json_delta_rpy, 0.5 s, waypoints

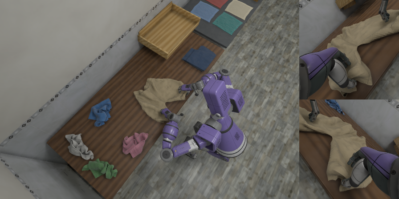R 438 -143 41, 0 0 -100, 95 33 0, 51, tips 15 14 125, 21 80 125, 4 79 125, -12 79 122. L 443 141 40, 0 0 -100, -93 36 0, 51, tips 15 -14 124, 21 -80 125, 4 -79 125, -12 -80 121. Base. Camera 265 679 1583, 23 -34 -91, -80 -60 2

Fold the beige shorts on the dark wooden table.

{"right": {"position": {"x": 19.7, "y": -15.1, "z": 51.0}, "rotation": {"roll": -0.5, "pitch": 0.0, "yaw": -0.5}, "thumb": {"thumb_x": -0.1, "thumb_y": 0.2, "thumb_z": 0.0}, "index": {"index_x": 0.2, "index_y": 0.4, "index_z": -0.4}, "middle": {"middle_x": 0.0, "middle_y": 0.2, "middle_z": 0.0}, "ring": {"ring_x": 0.1, "ring_y": 0.0, "ring_z": 0.0}}, "left": {"position": {"x": 19.5, "y": 13.6, "z": 52.0}, "rotation": {"roll": 0.0, "pitch": 0.0, "yaw": 0.6}, "thumb": {"thumb_x": 0.2, "thumb_y": 0.0, "thumb_z": 0.1}, "index": {"index_x": 0.0, "index_y": -0.1, "index_z": -0.2}, "middle": {"middle_x": 0.0, "middle_y": -0.2, "middle_z": 0.0}, "ring": {"ring_x": 0.0, "ring_y": -0.1, "ring_z": -0.1}}, "base": {"forward": 0.0, "left": -0.1, "turn_left": 0.0}}
